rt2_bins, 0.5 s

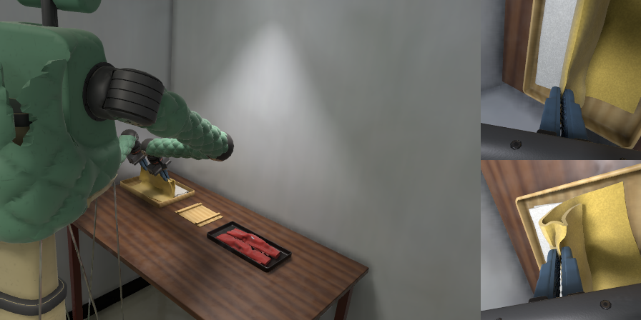R 863 95 110, 45 -18 -87, -81 32 -49, 5. L 926 252 111, 46 -17 -87, -81 32 -49, 4. Base. Camera -816 -844 957, 89 30 -35, 35 -93 9

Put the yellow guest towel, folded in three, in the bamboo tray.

0 136 125 117 128 126 128 249 137 125 117 128 127 128 251 128 128 128
